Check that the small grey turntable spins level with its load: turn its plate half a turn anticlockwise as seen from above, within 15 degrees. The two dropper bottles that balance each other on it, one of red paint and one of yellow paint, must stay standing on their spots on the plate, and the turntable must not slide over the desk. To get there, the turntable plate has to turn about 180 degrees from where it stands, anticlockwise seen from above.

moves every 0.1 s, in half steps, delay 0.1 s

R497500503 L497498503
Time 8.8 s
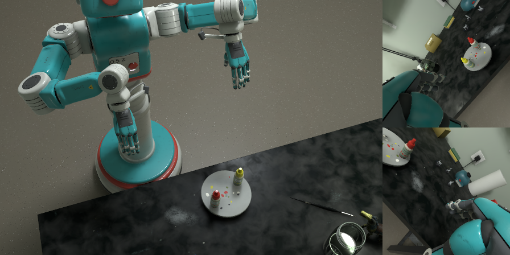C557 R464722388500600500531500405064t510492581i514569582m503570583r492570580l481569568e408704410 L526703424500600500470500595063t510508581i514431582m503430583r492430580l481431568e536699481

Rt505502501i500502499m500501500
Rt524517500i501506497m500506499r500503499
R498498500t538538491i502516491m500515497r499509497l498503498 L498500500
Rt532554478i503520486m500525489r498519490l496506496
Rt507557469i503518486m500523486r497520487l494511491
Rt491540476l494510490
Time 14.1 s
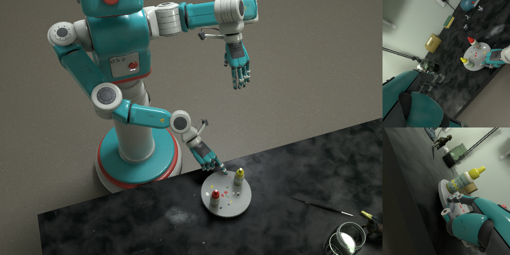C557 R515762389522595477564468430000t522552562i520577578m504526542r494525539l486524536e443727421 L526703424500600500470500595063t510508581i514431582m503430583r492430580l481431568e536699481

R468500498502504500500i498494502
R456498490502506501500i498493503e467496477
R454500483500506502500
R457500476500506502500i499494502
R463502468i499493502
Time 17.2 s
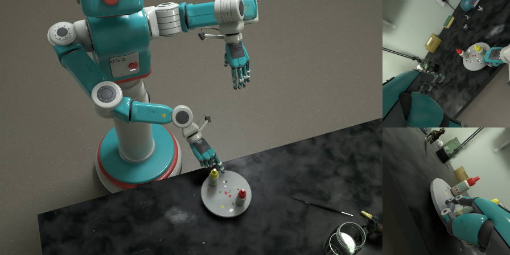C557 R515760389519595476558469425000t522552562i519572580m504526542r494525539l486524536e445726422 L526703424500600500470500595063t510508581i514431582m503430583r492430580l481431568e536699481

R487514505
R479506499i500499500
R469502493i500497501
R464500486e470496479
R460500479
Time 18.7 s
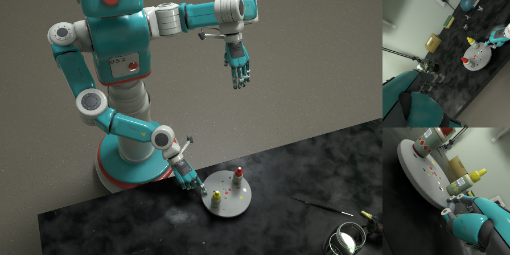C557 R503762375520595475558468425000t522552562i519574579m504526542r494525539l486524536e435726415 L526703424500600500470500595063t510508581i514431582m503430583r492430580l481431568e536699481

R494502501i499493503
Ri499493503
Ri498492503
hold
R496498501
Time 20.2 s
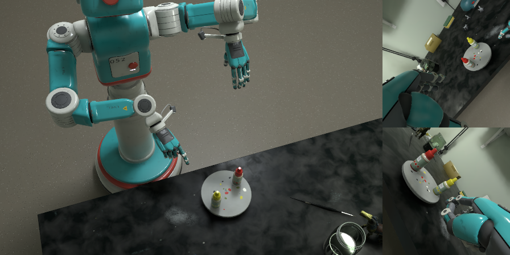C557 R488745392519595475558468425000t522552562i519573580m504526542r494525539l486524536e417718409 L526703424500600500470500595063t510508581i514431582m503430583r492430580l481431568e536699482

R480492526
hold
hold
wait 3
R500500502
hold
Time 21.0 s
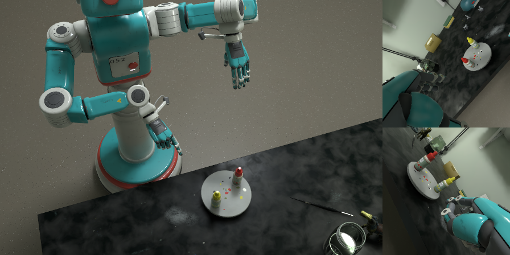C557 R486744395519595475558469425000t522552562i519573580m504526542r494525539l486524536e416718409 L526703424500600500470500595063t510508581i514431582m503430583r492430580l481431568e536699481

hold
hold
hold
hold
hold
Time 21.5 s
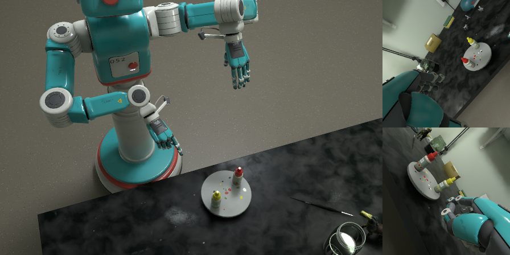C557 R487745395519595475558469425000t522552562i519573580m504526542r494525539l486524536e416718409 L526703424500600500470500595063t510508581i514431582m503430583r492430580l481431568e536699481

hold
hold
hold
hold
hold
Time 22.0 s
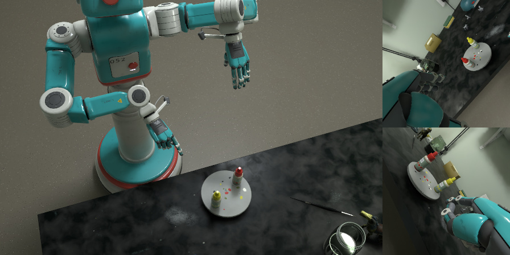C557 R487745395519595475558469425000t522552562i519573580m504526542r494525539l486524536e416718409 L526703424500600500470500595063t510508581i514431582m503430583r492430580l481431568e536699481

done
